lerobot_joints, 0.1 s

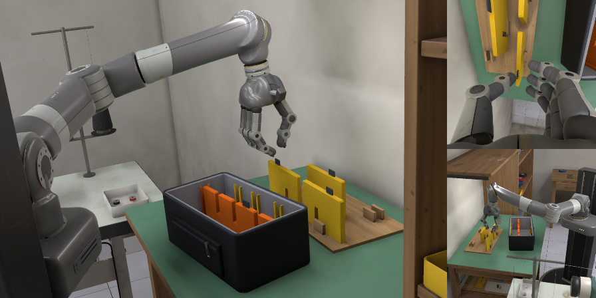R joints -7 83 -102 84 47 116 123, 577 -393 175, 5 -13 -99, -51 85 -14, 21, tips 0 -23 175, 30 21 178, 0 21 178, -30 21 178. Torso joints 721. Base. Camera -679 -480 559, 94 16 -30, 14 -99 -10
{"j1.pos": -7.1, "j2.pos": 83.0, "j3.pos": -101.7, "j4.pos": 83.7, "j5.pos": 46.8, "j6.pos": 115.9, "j7.pos": 122.9, "grip.pos": 14, "thumb_x.pos": 0.0, "thumb_y.pos": -23.3, "thumb_z.pos": 175.4, "index_x.pos": 30.3, "index_y.pos": 21.2, "index_z.pos": 178.1, "middle_x.pos": 0.0, "middle_y.pos": 21.4, "middle_z.pos": 178.0, "ring_x.pos": -30.3, "ring_y.pos": 21.4, "ring_z.pos": 178.1, "t1.pos": 721.1, "forward.pos": 0.0, "left.pos": 0.0, "turn_left.pos": 0.0}

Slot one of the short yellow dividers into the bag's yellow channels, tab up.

{"j1.pos": -1.8, "j2.pos": 82.5, "j3.pos": -99.3, "j4.pos": 71.5, "j5.pos": 40.1, "j6.pos": 121.1, "j7.pos": 127.0, "grip.pos": 14, "thumb_x.pos": 0.0, "thumb_y.pos": -23.0, "thumb_z.pos": 175.4, "index_x.pos": 30.3, "index_y.pos": 21.4, "index_z.pos": 178.1, "middle_x.pos": 0.0, "middle_y.pos": 21.5, "middle_z.pos": 177.9, "ring_x.pos": -30.3, "ring_y.pos": 21.5, "ring_z.pos": 178.0, "t1.pos": 721.0, "forward.pos": 0.0, "left.pos": 0.0, "turn_left.pos": 0.0}
